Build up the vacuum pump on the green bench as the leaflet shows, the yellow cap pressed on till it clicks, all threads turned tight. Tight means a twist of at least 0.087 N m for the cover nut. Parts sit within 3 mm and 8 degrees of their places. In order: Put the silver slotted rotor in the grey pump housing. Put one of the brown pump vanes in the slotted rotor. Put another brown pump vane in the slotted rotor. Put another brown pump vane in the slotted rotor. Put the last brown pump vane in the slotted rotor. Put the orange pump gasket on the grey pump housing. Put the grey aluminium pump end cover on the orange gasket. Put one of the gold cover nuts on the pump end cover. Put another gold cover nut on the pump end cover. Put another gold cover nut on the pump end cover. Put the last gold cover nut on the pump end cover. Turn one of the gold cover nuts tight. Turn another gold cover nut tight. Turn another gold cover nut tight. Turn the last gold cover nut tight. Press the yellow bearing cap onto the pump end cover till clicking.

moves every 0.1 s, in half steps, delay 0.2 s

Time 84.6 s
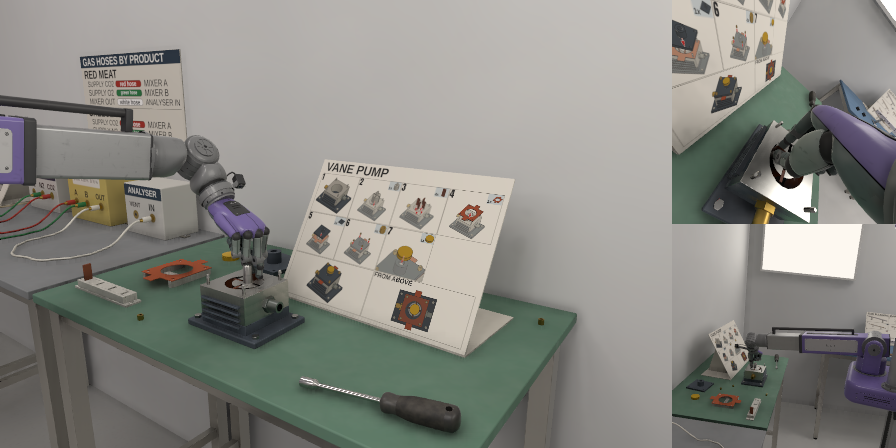C514 R461580480503600497580496440000t517545622i516564623m506535573r492529564l483531556e418527478

Rt499497500i500501500
Ri500499500
Ri500498500
Ri500498500
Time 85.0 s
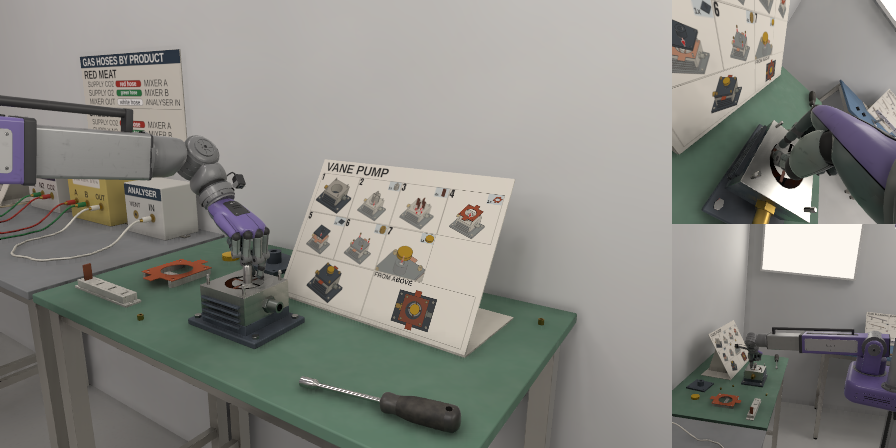C514 R461580480503600497580496440000t517543621i516566623m506535573r493529564l483531556e418527478

Rt500499501i500497500
hold
Ri500497500
Rt500502500i500495499
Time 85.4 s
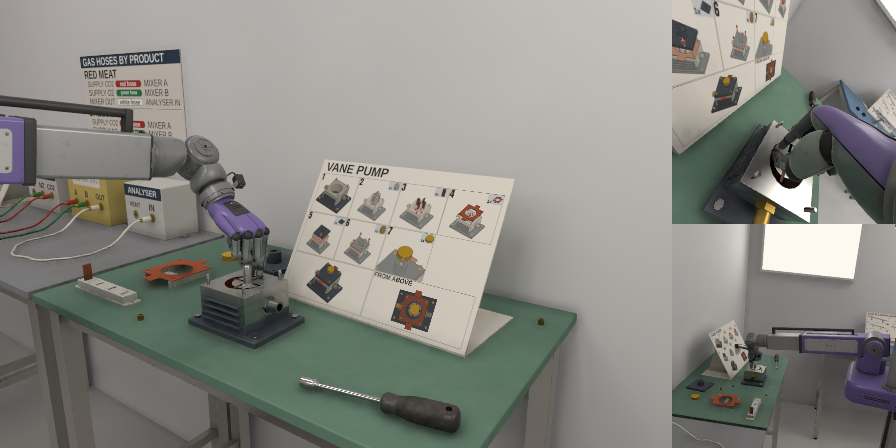C514 R461580480503600497580496440000t516542621i516564623m506535573r493529564l483531556e418527478

Rt500499501i500499500
Rt500497500
Ri500501500
Ri500499500
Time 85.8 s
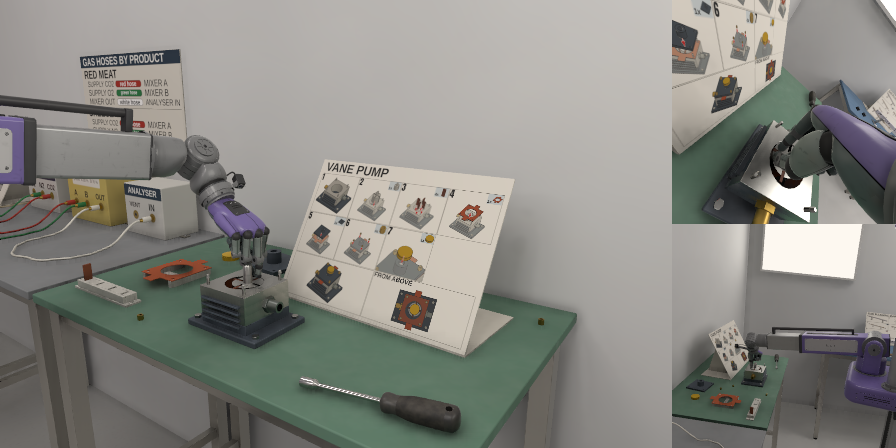C514 R461580480503600497580496440000t516543622i516560622m506535573r493529564l483531556e418527478

Ri500499500
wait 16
Rt500499501
hold
hold
hold
Rt500499501
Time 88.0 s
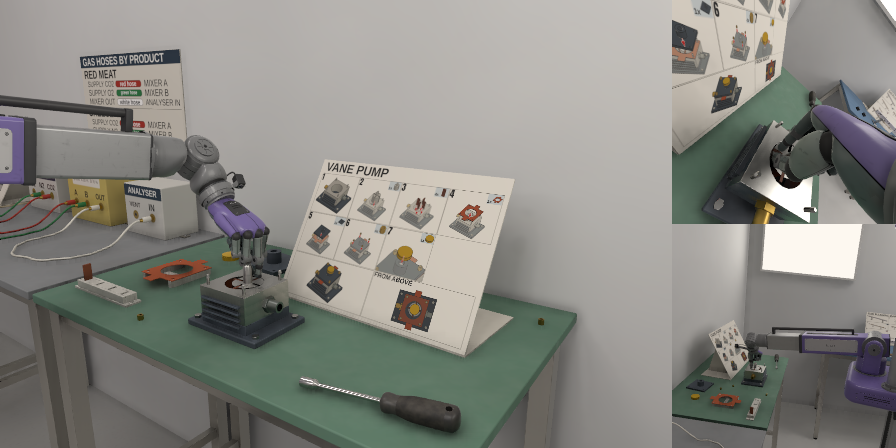C514 R461580480503600497580496440000t516541622i516560622m506535573r493529564l483531556e418527478

hold
hold
Rt500498501
hold
hold
hold
Rt499497500
hold
hold
hold
hold
hold
hold
Rt500498501
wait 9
Rt500499501
hold
hold
Rt500505500i501496499
Rt500502500i500499500
Rt499495500i499505501m500500504r500500503l500501504
Rt498487500i498508501m500501507r499501506l500500505
